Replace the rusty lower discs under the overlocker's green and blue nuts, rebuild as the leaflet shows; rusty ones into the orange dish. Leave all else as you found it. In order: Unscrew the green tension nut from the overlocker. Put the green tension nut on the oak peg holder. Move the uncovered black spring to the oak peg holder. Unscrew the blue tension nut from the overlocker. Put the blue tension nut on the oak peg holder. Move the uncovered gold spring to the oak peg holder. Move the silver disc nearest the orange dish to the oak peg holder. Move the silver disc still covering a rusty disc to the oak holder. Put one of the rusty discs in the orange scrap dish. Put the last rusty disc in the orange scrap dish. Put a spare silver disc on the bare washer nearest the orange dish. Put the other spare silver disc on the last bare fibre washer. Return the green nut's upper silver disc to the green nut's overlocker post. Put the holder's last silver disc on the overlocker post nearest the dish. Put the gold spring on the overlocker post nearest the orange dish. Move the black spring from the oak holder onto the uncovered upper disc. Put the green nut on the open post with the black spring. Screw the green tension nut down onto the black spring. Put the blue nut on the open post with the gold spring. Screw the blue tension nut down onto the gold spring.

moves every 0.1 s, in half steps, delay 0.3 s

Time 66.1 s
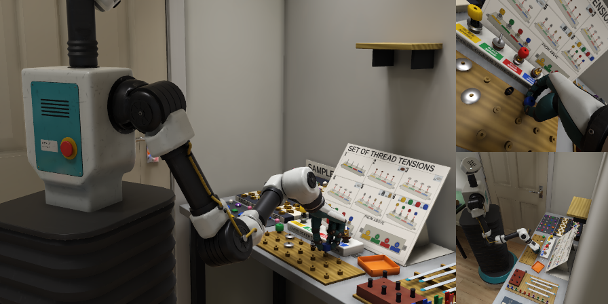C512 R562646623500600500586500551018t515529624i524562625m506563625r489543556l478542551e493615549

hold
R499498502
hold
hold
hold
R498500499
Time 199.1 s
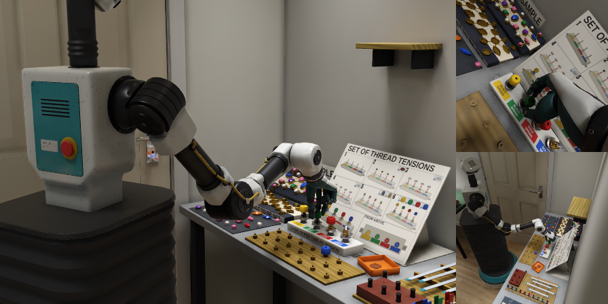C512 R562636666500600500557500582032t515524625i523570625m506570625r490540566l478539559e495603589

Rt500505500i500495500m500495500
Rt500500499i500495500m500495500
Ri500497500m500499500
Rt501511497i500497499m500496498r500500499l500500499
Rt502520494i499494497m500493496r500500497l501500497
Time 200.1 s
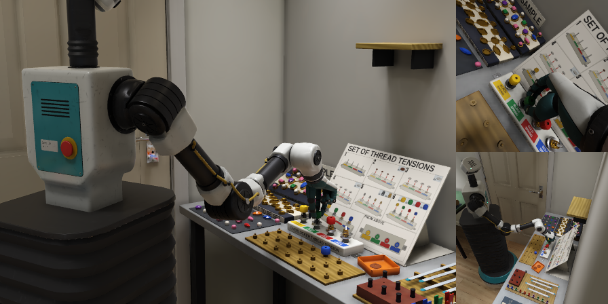C512 R562636666500600500557500582017t515531624i523562625m507563625r490540563l479539556e495603589

hold
Rr500501497l500501498
R498494499500512500500
R498496499500532500500
R498496499500546500500r500501498l500501498
R498496499500550500500
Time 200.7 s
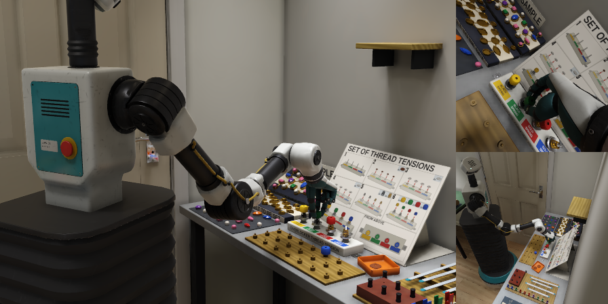C512 R562636666500600500560500580017t515531624i523562625m506563625r490541558l478541553e495603589

R498496499498544499500
R501494498499530497500t508523492r500502499
R501496498501522498500
R499496497500518500500
R499494497500518500500t510523492m500488494
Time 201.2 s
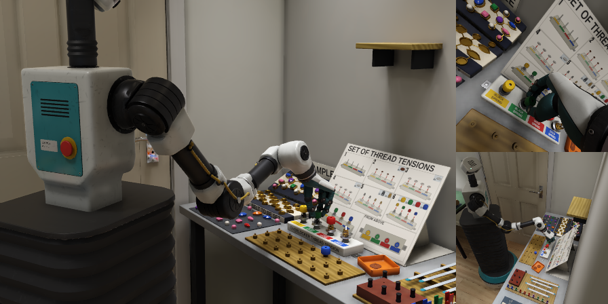C512 R562636667500600500585500552017t510531624i523561625m506564626r490542556l478542551e489603594

R499496497498518499500
R499496497498518499500
R499494497500518500500
R499494497500518500500t511523492m498487495
R499496497500518500500
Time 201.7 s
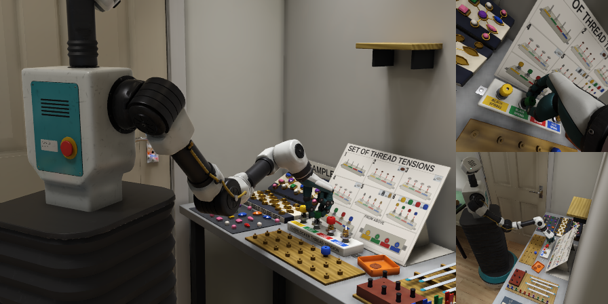C512 R562636666500600500593500538017t511531624i524561625m507564625r490543556l478542551e488601597

R499496497500518500500
R499494497498518499500t512523492
R498496499500494500500
hold
Rt513524492m500488495
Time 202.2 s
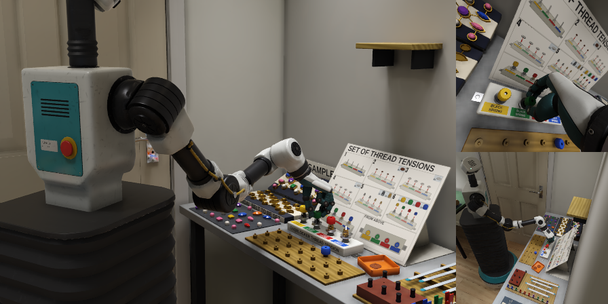C512 R562636667500600500597500523017t511531624i524561625m506564625r490543556l478542551e487600599

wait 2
Rt507514496i499495498m499493497
R496494498t501501500i500499500m500499500
R496492498t500498500i500502500m500502500
Rt500496500i500504500m500504500
R496488498t501492500i500508500m500507500r500499502l500499501
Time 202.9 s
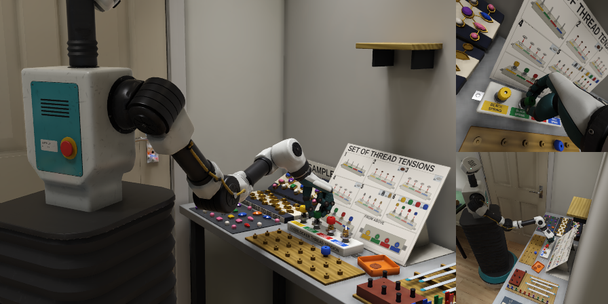C512 R562636666500600500596500529018t513530624i524561625m506564625r490543556l478542551e488601598

R496482498t502493500i500509500m500506500r500498504l500499504
R496476500t502496500i500505501m500503500r500497505l501498506
R496472498t502500500r500499506l500500504
R497468486500496500500l500500503
R498470469500492500500r500501503
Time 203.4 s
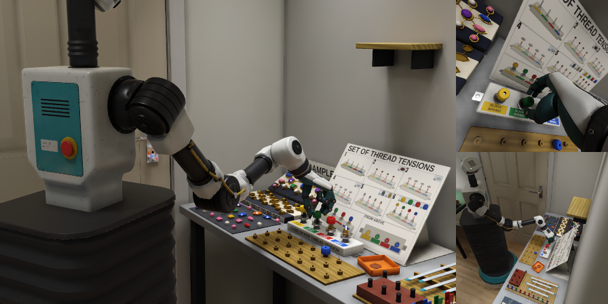C512 R562634666500600500596500528035t513522624i524571625m506572626r490542559l478541553e488600599

R497478446500490500500r500500502l500500502
R497484427500488500500
R497492411498488499500r500499501l501500501
R497500405498490499500r500499501l501499501
R497510405500490500500l501499501
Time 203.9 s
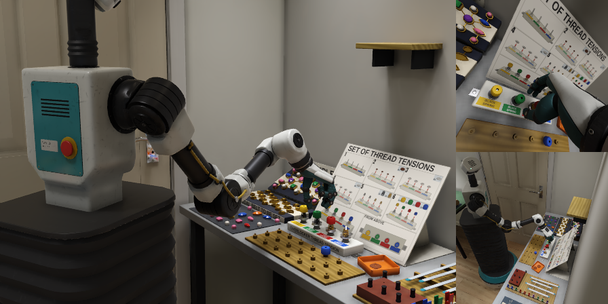C512 R562628660500600500595500533034t515522624i524571626m506572626r490541564l478540558e489603594

R498520408500490500500
R497534416500490500500
R498544429500490500500
R498550449499490502500
R497552471499490502500
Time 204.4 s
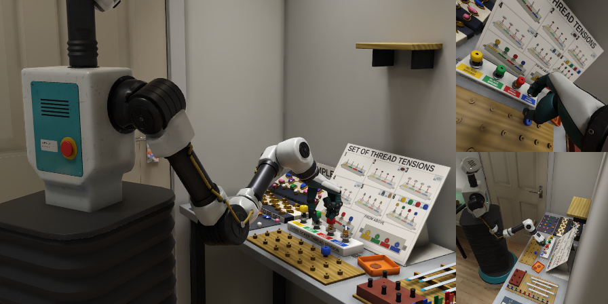C512 R562630635501600500591500542034t515522624i524571626m506572626r490540566l479539559e493613568

R498548488500494500500
R499538497
R497526501
R497514501
R498504499
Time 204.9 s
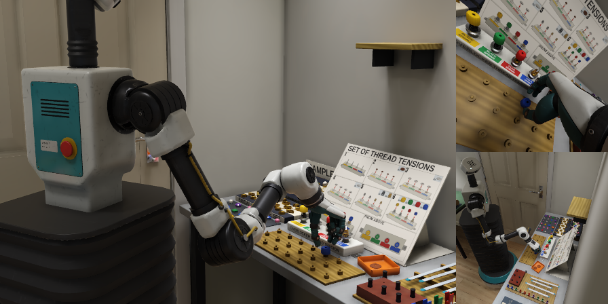C512 R562645623500600500587500550034t515522624i524571626m506572626r490540566l479539559e493615549

hold
hold
hold
hold
hold
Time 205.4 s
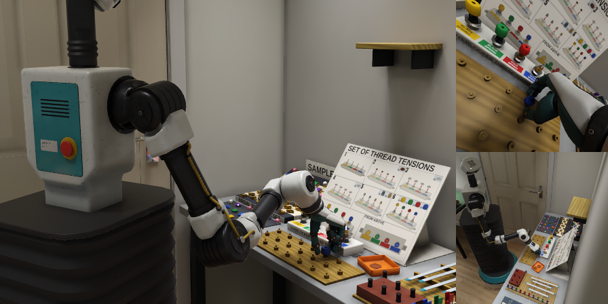C512 R562648623500600500587500550034t515522624i524571626m506572626r490540566l479539559e492615549

R498498504
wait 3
Rt500505500i500493500m500494500
hold
Rt500505500i500493500m500494500
Rt500505500i500493500m500494500
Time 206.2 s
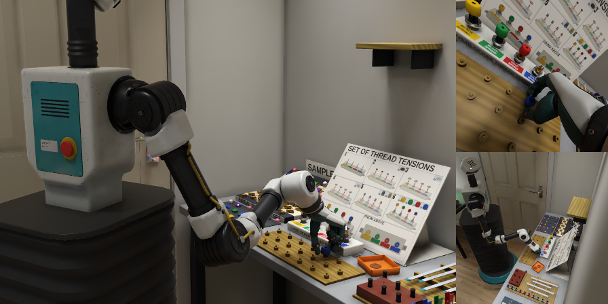C512 R562648623500600500587500550031t515523625i524570626m506570626r490540566l479539559e492615549

Rt500505500i500493500m500494500
Rt500500499i500492499m500499499
Rt500504498i499496498m500497498
Rt501510498i499496498m500496498r500501498l500500498
Rt502512497i498496498m500495498r500500497
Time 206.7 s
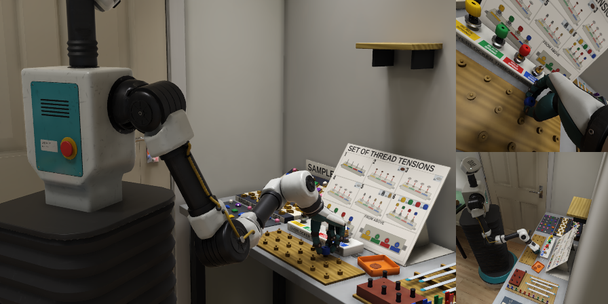C512 R562648624500600500587500550019t515528625i525560627m506564626r490540566l479539559e492615549

Rt501508499i499496499m500496499l501500497
Rr500500497
Rr500500497l501500498
Rt501507498r500500497l500500498
hold
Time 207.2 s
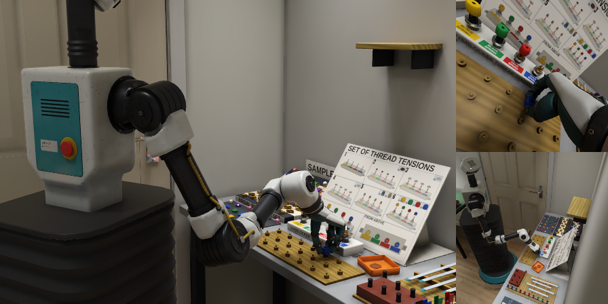C512 R562648623500600500587500550019t515529624i524561626m507564626r491540562l479539556e492615549

Rr499501498l500501498
R498494499
R498488499
R497480501r500501499l500501499
R497470501
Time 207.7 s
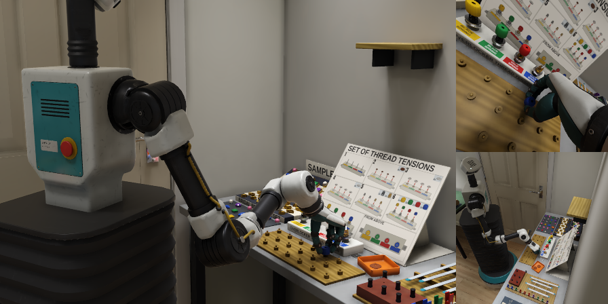C512 R562648623500600500587500550018t515529624i524561626m507564626r490540559l479540553e492615549

R501454503500496500500
R508438508498486499500
R520434519498480499500
R535440535500480500500
R546454544500480500500
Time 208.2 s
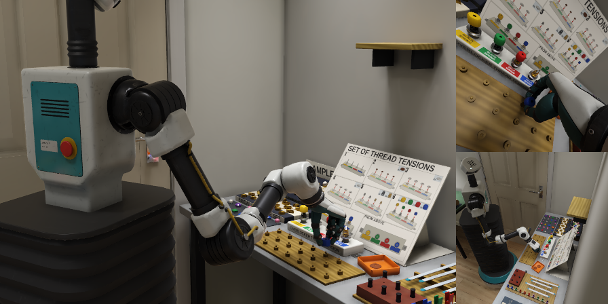C512 R563639624500600500584500554018t515528624i524560626m507563626r490541558l478541552e496613549

R550472546500480500500
R544490541500480500500t502508498r500501499
R534502532501480498500t502509498i499495498l500500499
R521508522503480499500t502510498i499494498m499495498r500501499
R510510511502480501500t501511498r500501499
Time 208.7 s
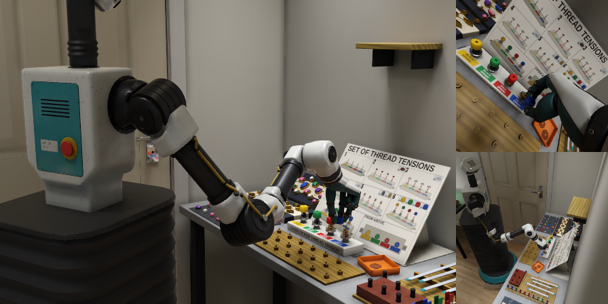C512 R575629635500600499573501569018t515528624i524560626m507563626r490542558l478541552e507606561

R503506503501486498500t501509498i499495498m500496498
R498500499501494498500t501507498i499496499m500497499
hold
Rt501508498
hold
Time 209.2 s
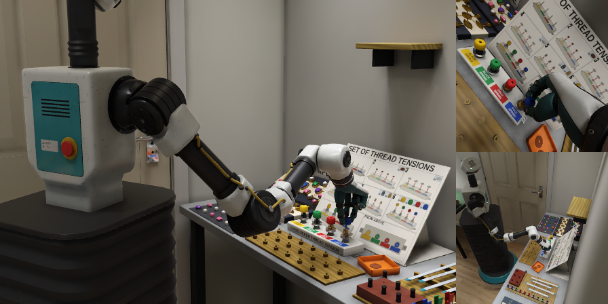C512 R578632638500600500562500578018t516528624i524560626m506563625r490543557l478541552e509603564

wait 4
R498498499
R498502499
R497502501
R497500501
R498500499
